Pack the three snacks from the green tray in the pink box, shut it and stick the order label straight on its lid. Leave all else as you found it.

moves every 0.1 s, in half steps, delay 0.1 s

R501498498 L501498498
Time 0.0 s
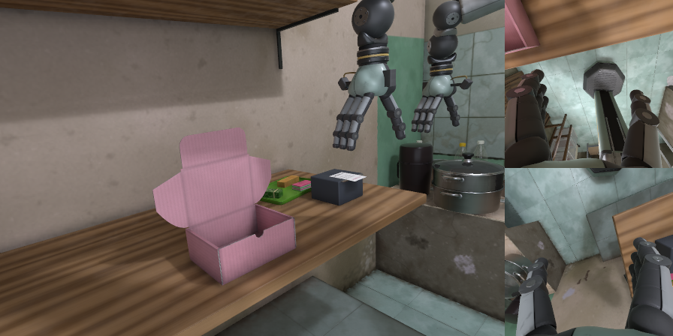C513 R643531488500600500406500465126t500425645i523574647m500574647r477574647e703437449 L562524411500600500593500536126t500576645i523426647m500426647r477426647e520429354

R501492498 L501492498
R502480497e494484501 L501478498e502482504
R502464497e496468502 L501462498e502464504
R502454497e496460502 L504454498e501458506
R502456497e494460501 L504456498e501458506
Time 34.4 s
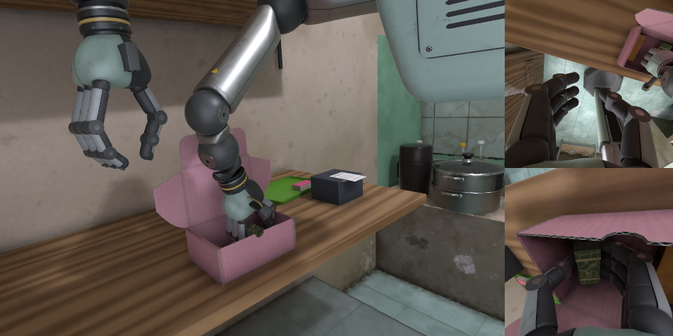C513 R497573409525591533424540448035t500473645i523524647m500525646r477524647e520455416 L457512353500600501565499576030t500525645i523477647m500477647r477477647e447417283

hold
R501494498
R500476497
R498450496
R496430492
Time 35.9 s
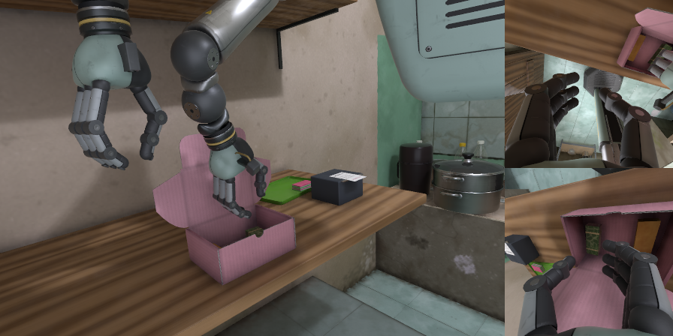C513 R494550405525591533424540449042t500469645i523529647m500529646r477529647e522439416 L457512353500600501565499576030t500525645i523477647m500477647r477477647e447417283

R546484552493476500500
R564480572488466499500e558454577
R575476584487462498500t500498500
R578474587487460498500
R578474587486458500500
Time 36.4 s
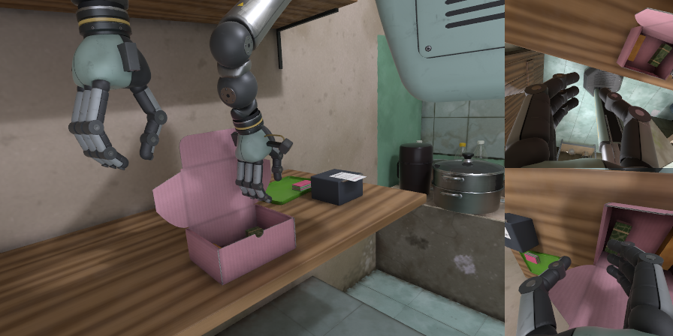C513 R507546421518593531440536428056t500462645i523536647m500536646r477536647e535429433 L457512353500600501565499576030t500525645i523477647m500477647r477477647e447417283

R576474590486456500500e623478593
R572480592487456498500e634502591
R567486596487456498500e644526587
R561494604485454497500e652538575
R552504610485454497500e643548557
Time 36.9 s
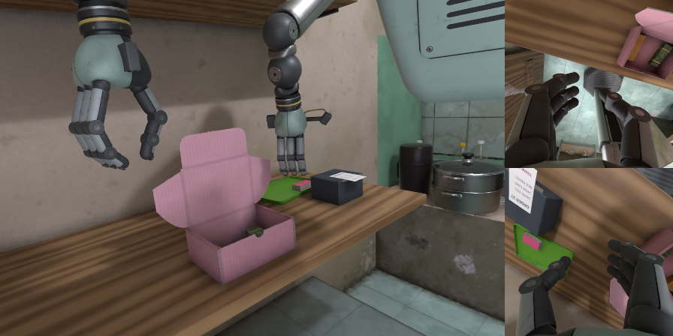C513 R526540445508597524476525406057t500462645i523536647m500536646r477536647e570426458 L457512353500600501565499576030t500525645i523477647m500477647r477477647e447417283

R541514612487454498500e618552537
R531520612487452498500e595558525
R521528610487452498500e562560516
R512536611487454498500e528548510
R505540608488456499500e494536505
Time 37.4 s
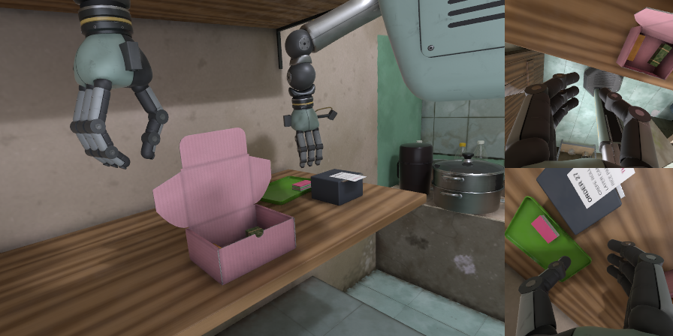C513 R537545476502599511519510402057t500462645i523536647m500537646r477536647e601441468 L457512353500600501565500576030t500525645i523477647m500477647r477477647e447417283

R503542607488456499500e475538504
R502540602490458500500e454536502
R503536593491462499500e446544501
R502524567493472500500
R502516538497484500500
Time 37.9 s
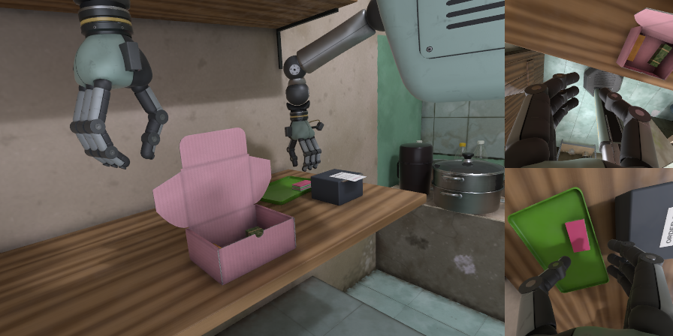C513 R538558506502600498557497418057t500462645i523536647m500537646r477536647e591453469 L457512353500600500565500576030t500525645i523477647m500477647r477477647e447417283

R500504517502492501500
hold
hold
hold
hold
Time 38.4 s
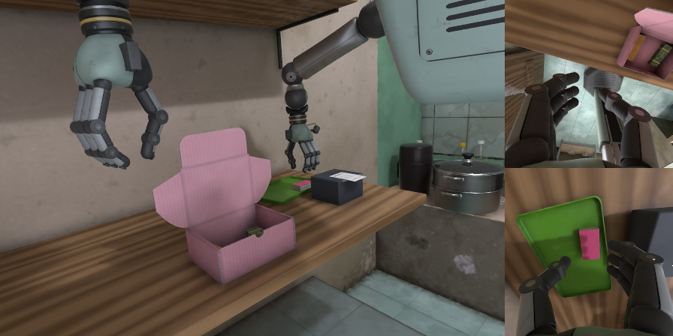C513 R538559510502600498561497421057t500462645i523536647m500537646r477536647e589454469 L457512353500600500565500576030t500525645i523477647m500477647r477477647e447417283

hold
hold
R501498496
hold
hold
hold
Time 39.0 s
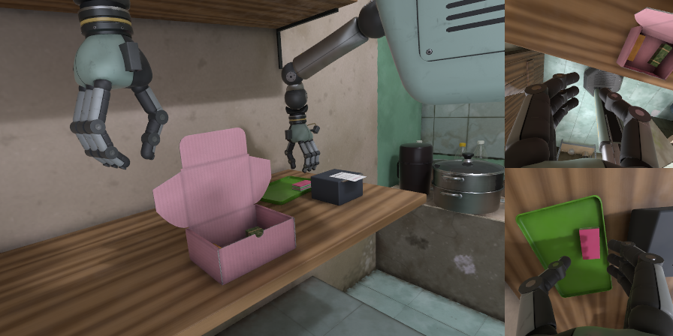C513 R538559510501600498561497421057t500462645i523536647m500537646r477536647e589454469 L457512353500600500565500576030t500525645i523477647m500477647r477477647e447417283

R501518498
R504538498
R504544498
R503542500500500500500
R501538498
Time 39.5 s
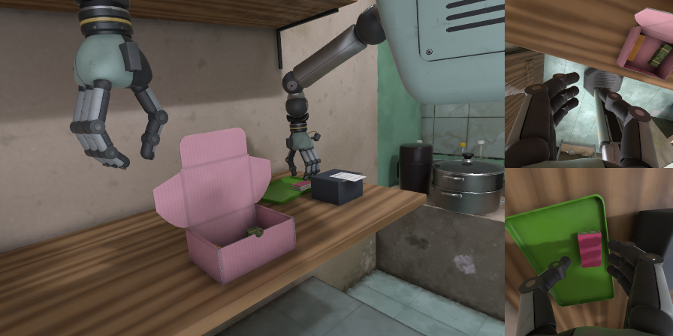C513 R539567510502600498561497421057t500462645i523536647m500537646r477536647e588458469 L457512353500600500565500576030t500525645i523477647m500477647r477477647e447417283

R500528497
R501514496
hold
hold
R501498498
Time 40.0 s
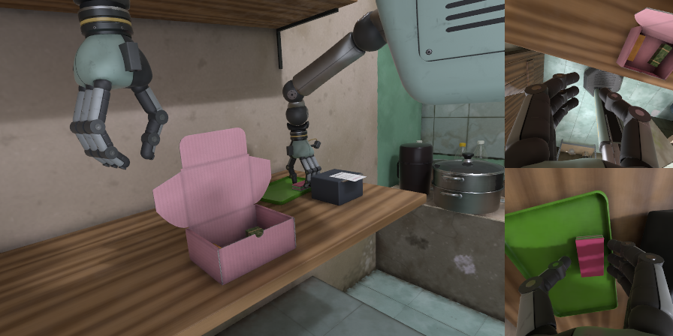C513 R539573510502600498561497421057t500462645i523536647m500537646r477536647e585462468 L457512353500600500565500576030t500525645i523477647m500477647r477477647e447417283

R500498500
R495498507
R489498512
R486498517
R489502516e461524490
R494508508e470526491
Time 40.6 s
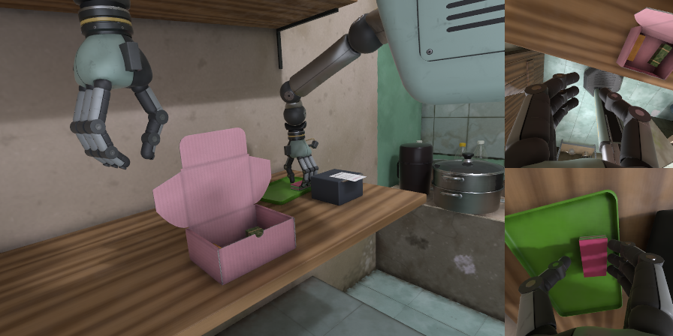C513 R536573513502600497561497421057t500462645i523537647m500537646r477537647e581463467 L457512353500600500565500576030t500525645i523477647m500477647r477477647e447417283

R497514500
hold
hold
R502498497
hold
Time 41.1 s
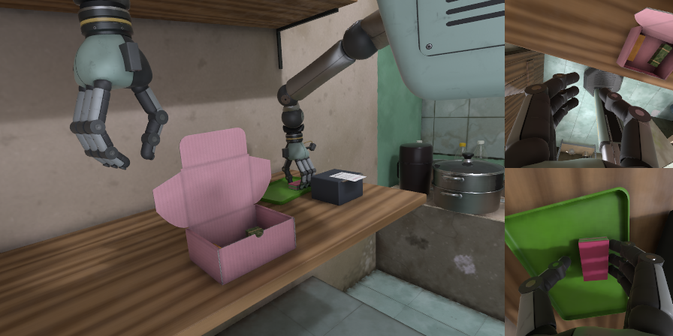C513 R535575514502600498561497421057t500462645i523537647m500537646r477537647e578467466 L457512353500600500565500576030t500525645i523477647m500477647r477477647e447417283

Rt500502500i500498500m500498500r500498500
Rt500505500i500495500m500495500r500495500
Rt500509500i500491500m500492500r500491500
Rt500511500i500489500m500489500r500489500
Rt500502499i500499499m500499500r500498499
Rt500505499i500497499m500498500r500497499
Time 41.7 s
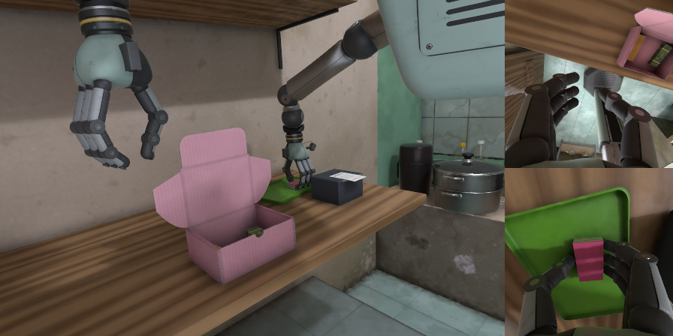C513 R535575514502600498561497421040t500470645i523528647m500528646r477528647e578467466 L457512353500600500565500576030t500525645i523477647m500477647r477477647e447417283

Rt500505499i500497499m500498500r500497499
hold
R501494498
R502474497
R500452493500502500500
R498440472500510500500
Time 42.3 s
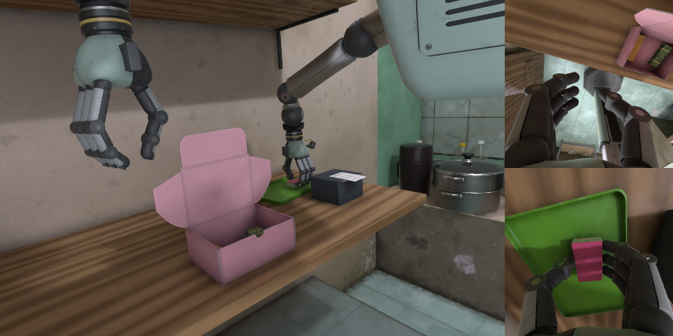C513 R535572514502600498561497421038t500471645i523527646m500527647r477527646e579466466 L457512353500600500565500576030t500525645i523477647m500477647r477477647e447417283

R494438442500520500500
R490438417500528500500
R487440403499534502500
R485442396499536502500
R484442394500536500500e528474502
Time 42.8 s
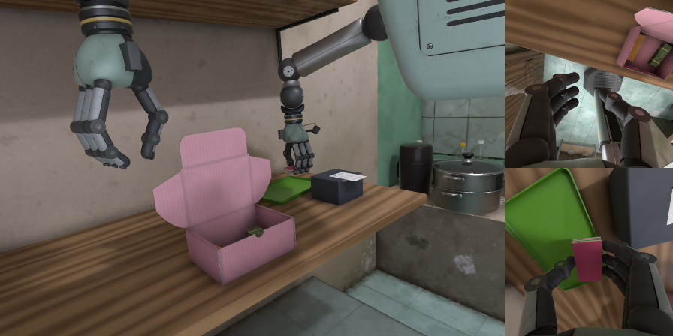C513 R532556495500600498540498409038t500472645i523527646m500527647r477527646e593456469 L457512353500600500565500576030t500525645i523477647m500477647r477477647e447417283

R484442394500536500500e513462499
R484440394500536500500e504456498
R485440392499536502500e493458495
R485442392499538502500e481448492
R486444395497538500500e475446490
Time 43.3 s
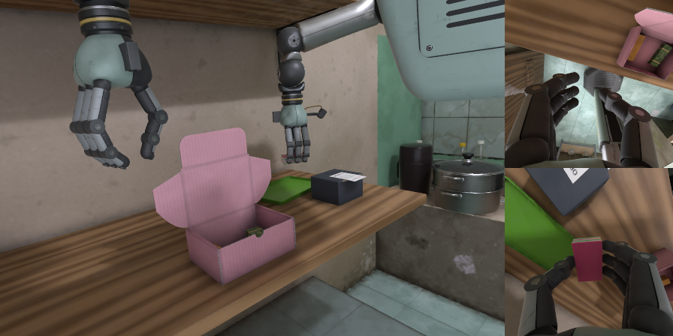C513 R527539464498600500504500400038t500472645i523527646m500527647r477527646e597443469 L457512353500600500565500576030t500525645i523477647m500477647r477477647e447417283

R484446394498538499500e465448488
R476454391500540500500e450460487
R468466392500542500500e434464483
R456486396499544502500e415466475
R445504398499544502500e400480469
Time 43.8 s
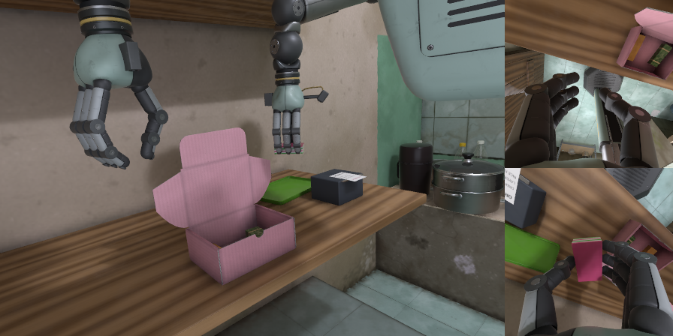C513 R520529438497600501470501405038t500472645i523527646m500527647r477527646e587433466 L457512353500600500565500576030t500525645i523477647m500477647r477477647e447417283

R436524406500544500500
R430540419500542500500
R427552427499540502500
R427558434500538503500
R429558441500534503500e411546450
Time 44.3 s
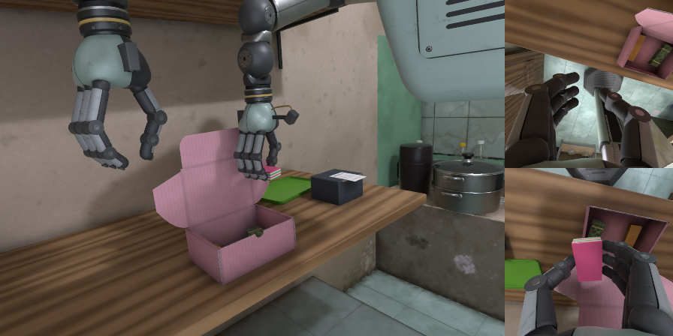C513 R498540413498600503433501426038t500472645i523527646m500527647r477527646e552438453 L457512353500600500565500576030t500525645i523477647m500477647r477477647e447417283

R436554445500530503500e424542449
R455538459500522503500
R474522474500514503500
R488508489500508503500
hold
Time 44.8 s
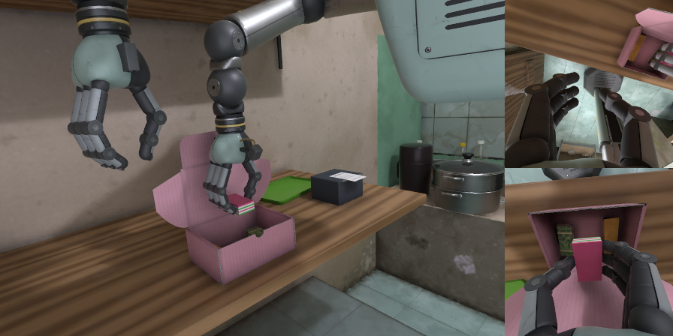C513 R487550404497600504420501439038t500472645i523527646m500527647r477527646e539446444 L457512353500600501565499576030t500525645i523477647m500477647r477477647e447417283

hold
hold
hold
hold
R504498501
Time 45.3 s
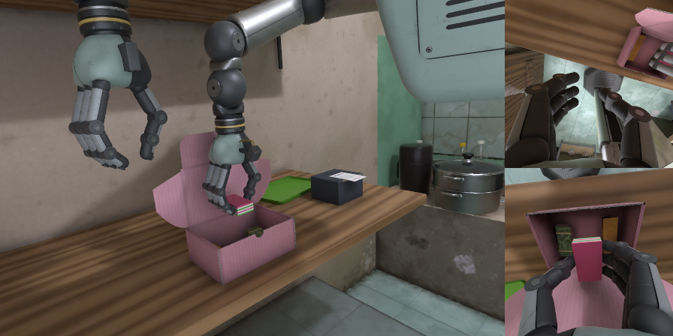C513 R487550404497600504420500440038t500472645i523527646m500527647r477527646e539446443 L457512353500600501565499576030t500525645i523477647m500477647r477477647e447417283

R505498503
hold
hold
hold
R502524501
